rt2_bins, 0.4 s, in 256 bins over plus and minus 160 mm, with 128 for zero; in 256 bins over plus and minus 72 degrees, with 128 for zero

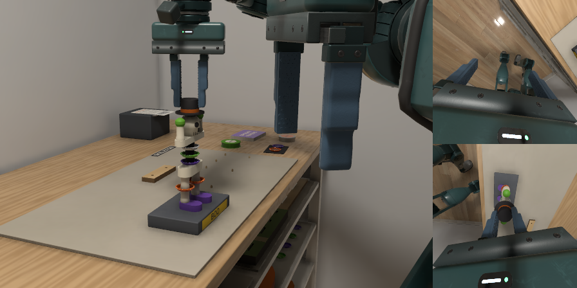R 411 -210 1058, 0 0 -100, 98 -20 0, 28. L 348 182 1085, 0 0 -100, 0 -100 0, 110. Base. Camera 471 535 1165, -13 -96 -24, -99 14 0

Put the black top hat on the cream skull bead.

0 128 128 128 128 128 128 155 128 128 128 128 128 128 0 128 128 128
